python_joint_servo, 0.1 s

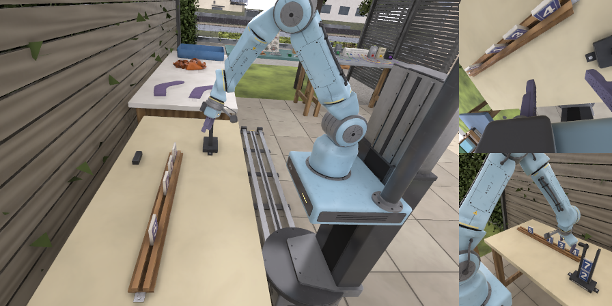R joints -4 32 -31 119 58 46 -75, 536 -104 176, 35 24 -90, -23 -91 -33, 72. Torso joints 516. Camera 513 711 596, -8 -84 -54, -100 5 8
arm.servo_j([-0.066, 0.567, -0.546, 2.076, 1.007, 0.806, -1.314])
arm.gripper.move(0.072)
torso.move(0.516)

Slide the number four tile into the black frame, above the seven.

arm.servo_j([-0.189, 0.670, -0.586, 1.936, 0.896, 0.652, -1.236])
